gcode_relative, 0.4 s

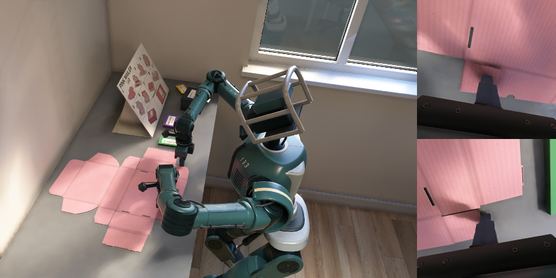R 356 -183 862, 0 -1 -100, -10 -100 1, 0. L 382 82 871, 0 -10 -100, -9 -99 10, 0. Base. Camera 245 1042 2031, 1 -77 -64, -99 -8 9

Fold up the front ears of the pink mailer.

T1 G91 G1 X0.5 Y6.0 Z12.0 A0.2 B-0.2 C0.3 S0.0
